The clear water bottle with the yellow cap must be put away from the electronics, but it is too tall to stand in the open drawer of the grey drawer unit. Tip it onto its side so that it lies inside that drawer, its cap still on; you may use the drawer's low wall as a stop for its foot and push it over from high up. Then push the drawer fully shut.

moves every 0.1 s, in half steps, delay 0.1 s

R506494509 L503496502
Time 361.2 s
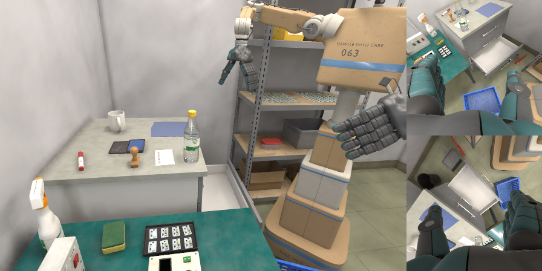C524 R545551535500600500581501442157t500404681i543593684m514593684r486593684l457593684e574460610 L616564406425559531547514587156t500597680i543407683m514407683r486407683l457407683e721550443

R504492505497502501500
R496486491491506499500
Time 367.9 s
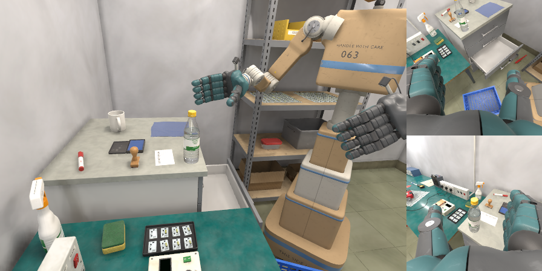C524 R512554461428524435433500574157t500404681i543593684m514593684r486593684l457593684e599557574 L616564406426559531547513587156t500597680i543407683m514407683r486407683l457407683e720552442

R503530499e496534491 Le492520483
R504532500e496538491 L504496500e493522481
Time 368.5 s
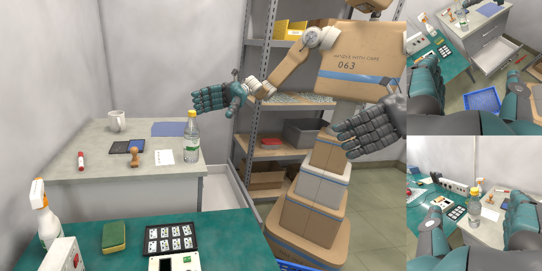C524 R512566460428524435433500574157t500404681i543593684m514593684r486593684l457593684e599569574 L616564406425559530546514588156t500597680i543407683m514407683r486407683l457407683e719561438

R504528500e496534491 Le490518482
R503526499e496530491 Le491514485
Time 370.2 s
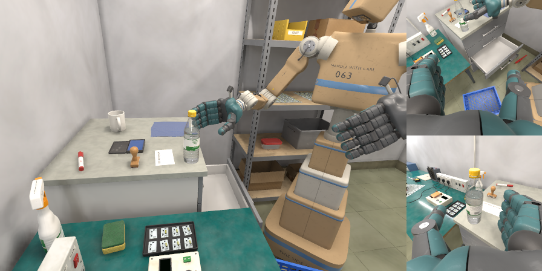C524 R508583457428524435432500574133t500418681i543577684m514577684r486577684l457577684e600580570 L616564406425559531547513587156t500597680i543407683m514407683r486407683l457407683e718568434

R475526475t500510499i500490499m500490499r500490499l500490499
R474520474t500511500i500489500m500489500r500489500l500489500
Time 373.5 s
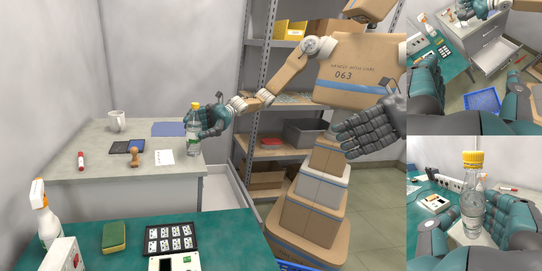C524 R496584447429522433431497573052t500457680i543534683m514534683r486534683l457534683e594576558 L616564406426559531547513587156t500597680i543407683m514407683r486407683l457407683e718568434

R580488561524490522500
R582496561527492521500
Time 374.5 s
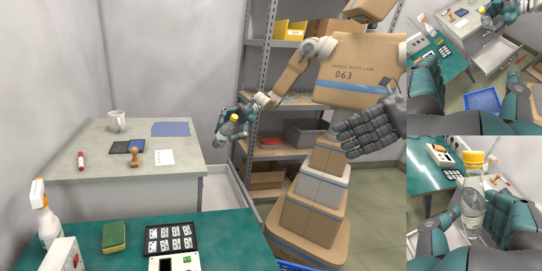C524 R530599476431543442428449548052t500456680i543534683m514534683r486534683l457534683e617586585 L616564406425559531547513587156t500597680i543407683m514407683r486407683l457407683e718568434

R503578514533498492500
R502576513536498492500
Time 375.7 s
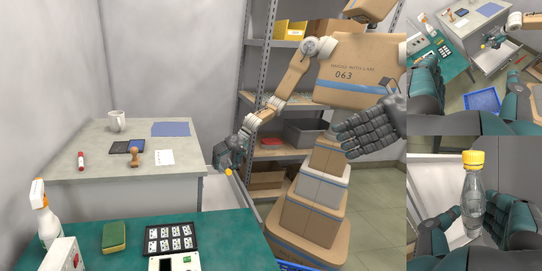C524 R530650484450586487414450497052t500457680i543534683m514534683r486534683l457534683e613587560 L616564406425559530547514587156t500597680i543407683m514407683r486407683l457407683e718568434

R500544507529498483500
R501540506528498482500
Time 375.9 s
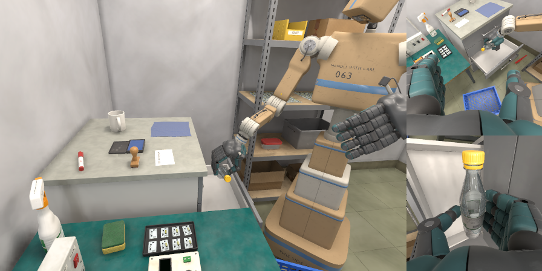C524 R530656485456590497411456490052t500457680i543534683m514534683r486534683l457534683e609585552 L616564406425559530547514587156t500597680i543407683m514407683r486407683l457407683e718568434

R502530504524500484500
R503518502520504487500
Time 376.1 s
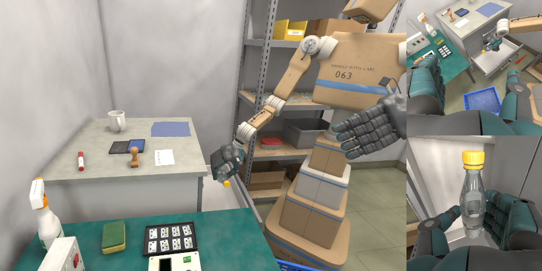C524 R529662486463593506408464485052t500457680i543534683m514534683r486534683l457534683e606582545 L616564406425559530547514587156t500597680i543407683m514407683r486407683l457407683e718568434

R503508502515504491500
R502502501510502495500
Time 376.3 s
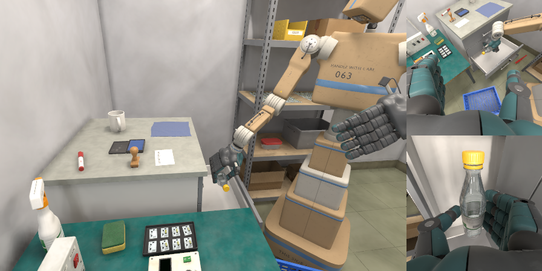C524 R529665486468594515406471484052t500457680i543534683m514534683r486534683l457534683e603579538 L616564406425559530547514587156t500597680i543407683m514407683r486407683l457407683e718568434

R503496502505502496500
hold
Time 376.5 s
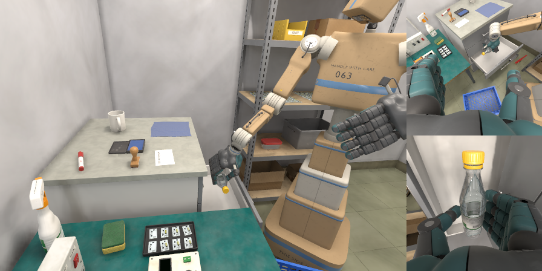C524 R529666486471594519405474484052t500457680i543534683m514534683r486534683l457534683e601576534 L616564406425559531547513587156t500597680i543407683m514407683r486407683l457407683e718568434

R503492502
hold
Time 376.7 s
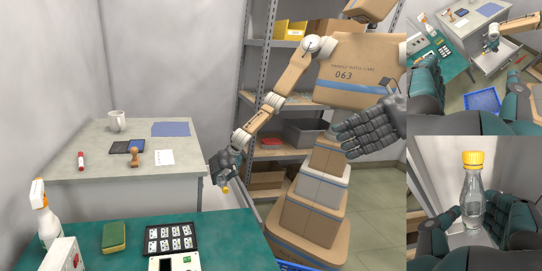C524 R529666486472594519405475484052t500457680i543534683m514534683r486534683l457534683e600575533 L616564406425559531547513587156t500597680i543407683m514407683r486407683l457407683e718568434

hold
R504496500
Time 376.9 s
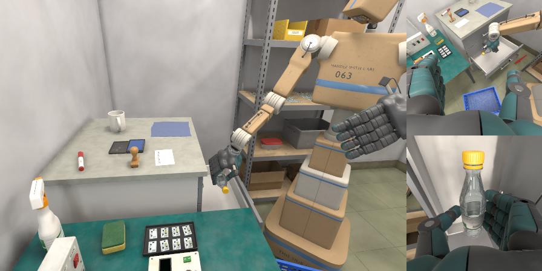C524 R529666487472594519405475484052t500457680i543534683m514534683r486534683l457534683e600575533 L616564406425559531547513587156t500597680i543407683m514407683r486407683l457407683e718568434

R504500500e495498485 Le493498493
R503504502e495506485 L504494500e492502490
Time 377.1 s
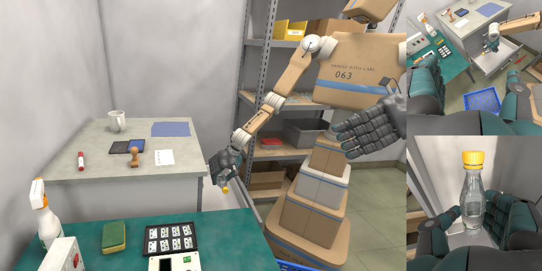C524 R529666487472594519405475484052t500457680i543534683m514534683r486534683l457534683e600575533 L616564406425559531547513587156t500597680i543407683m514407683r486407683l457407683e718568434

R503508502e494510487 Le493506489
R502512501e495512485 Le491506488
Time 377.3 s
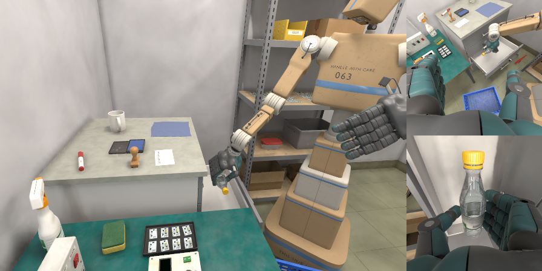C524 R530668487472594519405475484052t500457680i543534683m514534683r486534683l457534683e600577533 L616564406425559531547513587156t500597680i543407683m514407683r486407683l457407683e718569433

R503518502e495518485 Le491510485
R503522502e494522487 Le490512482
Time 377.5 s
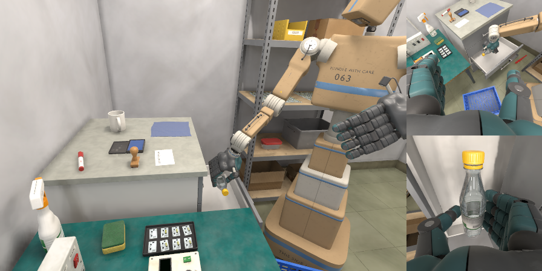C524 R529670487472594519405475484052t500457680i543534683m514534683r486534683l457534683e600579533 L616564406425559531547513587156t500597680i543407683m514407683r486407683l457407683e718570432

R504524500e494526487 Le490514482
R504528500e495530485 Le488514481
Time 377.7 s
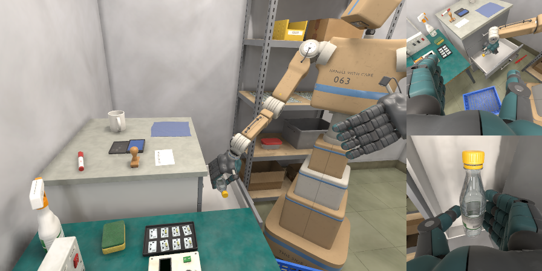C524 R529674487472594519405475484052t500457680i543534683m514534683r486534683l457534683e600583533 L616564406426559530547513587156t500597680i543407683m514407683r486407683l457407683e717572431

R503530502e495532485 Le488514481
R503534502e495532485 Le488514481
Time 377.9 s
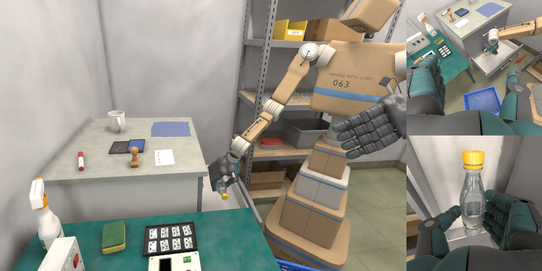C524 R530677486472594519405475484052t500457680i543534683m514534683r486534683l457534683e600587533 L616564406426559531547513587156t500597680i543407683m514407683r486407683l457407683e717574429

R502534501e495532485 L503494502e489514479
R503536502e495534485 Le489516479
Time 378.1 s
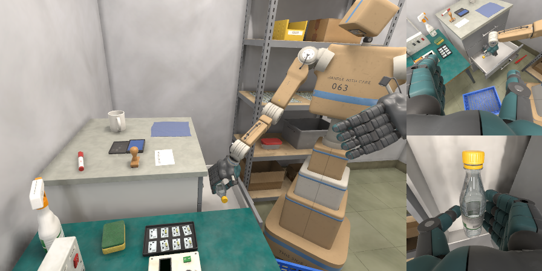C524 R529682487472594519405475484052t500457680i543534683m514534683r486534683l457534683e600591533 L616564406426559530547513587156t500597680i543407683m514407683r486407683l457407683e716576427

R504534500e495534485 Le488514481
R504532500e495532485 Le488514481
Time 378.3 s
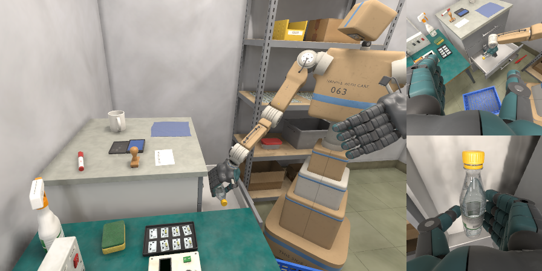C524 R530687487472594520405475484052t500457680i543534683m514534683r486534683l457534683e600596533 L616564406426559531547513587156t500597680i543407683m514407683r486407683l457407683e716578425

R503532499e495532485 Le488514481
R502532501e494534487 Le488514481
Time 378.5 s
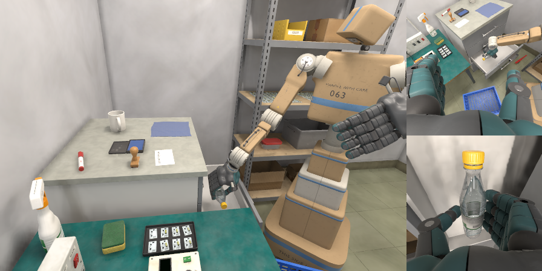C524 R530693487472594520405475484052t500457680i543534683m514534683r486534683l457534683e600603533 L616564406426559530547513587156t500597680i543407683m514407683r486407683l457407683e714581422

R503532502e495536490 Le488514481
R503528502e496536491 L502496501e488514481
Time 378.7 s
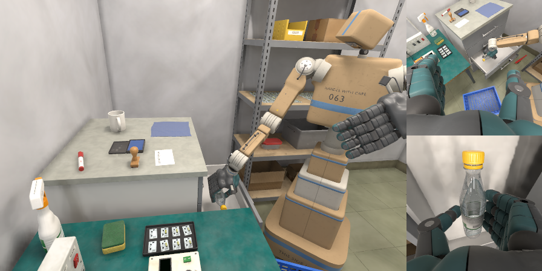C524 R530696487472594519405475484052t500457680i543534683m514534683r486534683l457534683e600605533 L616564406426559530547513587156t500597680i543407683m514407683r486407683l457407683e714582421

R503524502e495536492 Le488514481
R502518501e495530490 Le491510485
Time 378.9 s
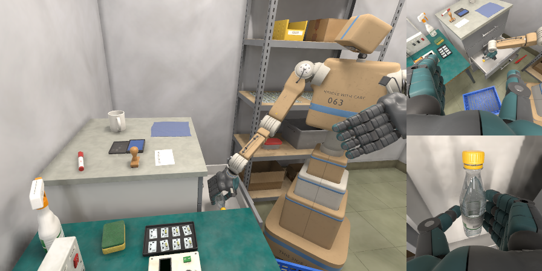C524 R530700487472594519405475484052t500457680i543534683m514534683r486534683l457534683e600610533 L616564406426559531547513587156t500597680i543407683m514407683r486407683l457407683e713584419

R502516501e496520488 Le492508490
R502512501e494512487 L503498502e493506493
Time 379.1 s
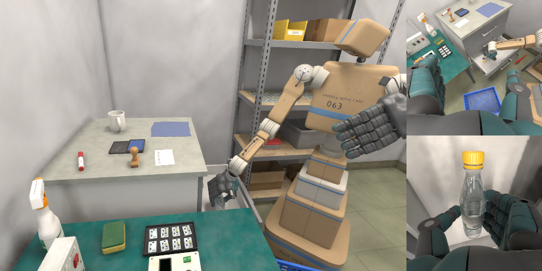C524 R530704487472594520405475484052t500457680i543534683m514534683r486534683l457534683e600615534 L616564406426559530547513587156t500597680i543407683m514407683r486407683l457407683e713585417

R503508502e494508487 Le494506494
R502502501e495504485 L504498500
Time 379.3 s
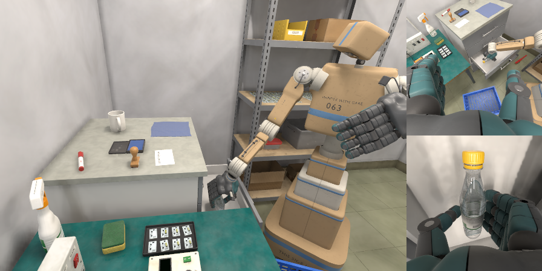C524 R530706487472594519405475484052t500457680i543534683m514534683r486534683l457534683e600617534 L616564406426559531547513587156t500597680i543407683m514407683r486407683l457407683e712586416

Re495498485
R503494499
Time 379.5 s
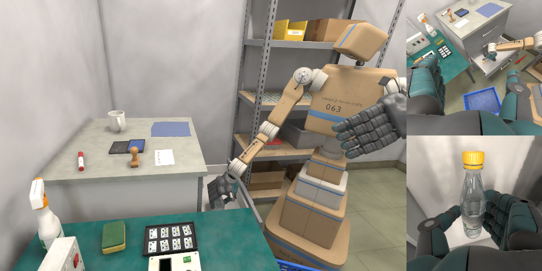C524 R530707487472594519405475484052t500457680i543534683m514534683r486534683l457534683e600618534 L616564406426559531547514587156t500597680i543407683m514407683r486407683l457407683e712586415

hold
hold
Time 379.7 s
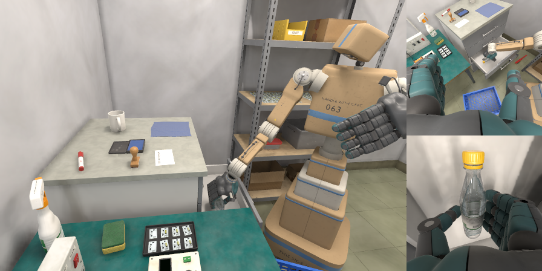C524 R529707486472594519405475484052t500457680i543534683m514534683r486534683l457534683e600618534 L616564406426559531547514587156t500597680i543407683m514407683r486407683l457407683e712586415

hold
R503496502
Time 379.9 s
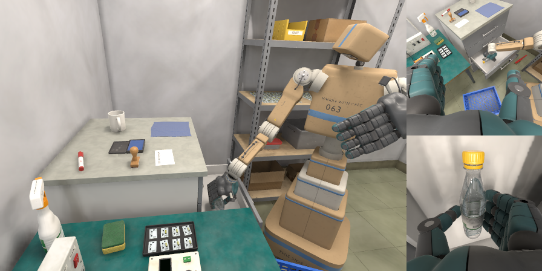C524 R529707486472594519405475484052t500457680i543534683m514534683r486534683l457534683e600618534 L616564406426559531547514587156t500597680i543407683m514407683r486407683l457407683e712586415

R503500502
R503504502
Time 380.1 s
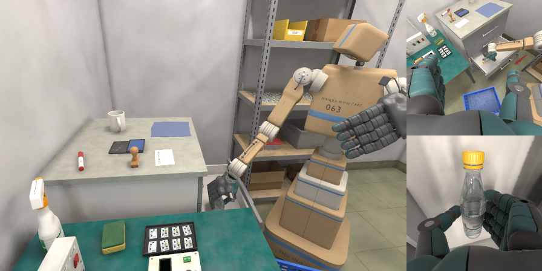C524 R529707487472594519405475484052t500457680i543534683m514534683r486534683l457534683e600618534 L616564406426559531547514587156t500597680i543407683m514407683r486407683l457407683e712586415

R503504499
R503504499
